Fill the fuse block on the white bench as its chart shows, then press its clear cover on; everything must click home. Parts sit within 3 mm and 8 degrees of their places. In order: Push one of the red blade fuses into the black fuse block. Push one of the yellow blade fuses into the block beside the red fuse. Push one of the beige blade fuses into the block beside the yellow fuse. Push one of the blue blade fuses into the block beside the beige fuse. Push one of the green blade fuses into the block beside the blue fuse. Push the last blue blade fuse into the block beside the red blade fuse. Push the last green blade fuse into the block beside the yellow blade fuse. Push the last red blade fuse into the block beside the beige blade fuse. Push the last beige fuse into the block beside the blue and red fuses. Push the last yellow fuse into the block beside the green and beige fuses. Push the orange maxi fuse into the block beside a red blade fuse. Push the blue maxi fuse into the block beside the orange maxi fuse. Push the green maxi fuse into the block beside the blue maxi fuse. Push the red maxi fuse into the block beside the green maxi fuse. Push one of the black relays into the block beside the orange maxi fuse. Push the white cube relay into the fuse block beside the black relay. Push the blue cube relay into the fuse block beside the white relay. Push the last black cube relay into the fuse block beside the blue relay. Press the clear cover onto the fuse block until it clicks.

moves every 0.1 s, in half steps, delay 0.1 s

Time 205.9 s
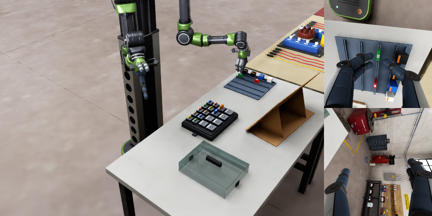C536 R472679541523517404504401483126t500425646i512574647m488574647e446711653 L616769724495600493565509575020t500519645i512482647m488482647e524711737

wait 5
L498500500
hold
hold
L498516500
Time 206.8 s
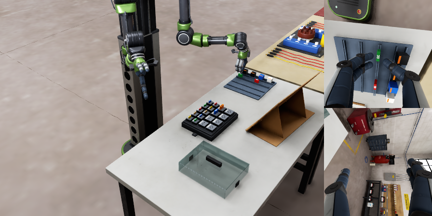C536 R472679541523517404504401483126t500425646i512574647m488574647e446711653 L616770724494600493565509575020t500519645i512482647m488482647e524711737

L498532500
L498540500
L498534500
L498522500
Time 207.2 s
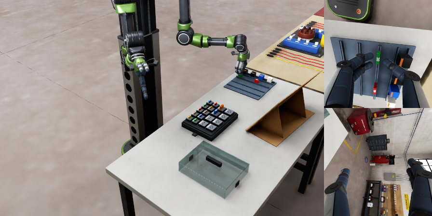C536 R472679541523517404504401483126t500425646i512574647m488574647e446711653 L616774724494600494565509575020t500519645i512482647m488482647e524711737

L498512500
hold
L499502502
hold
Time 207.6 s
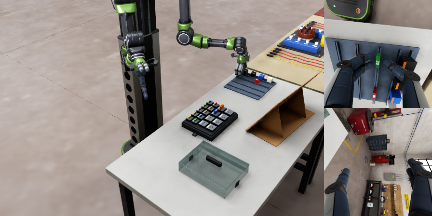C536 R472679541523517404504401483126t500425646i512574647m488574647e446711653 L616777724494600493565509575020t500519645i512482647m488482647e525711736

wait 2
Lt500497500i500504500m500504500
Lt500496500i500505500m500505500
Lt500496500i500505500m500505500
Lt500496500i500505500m500505500
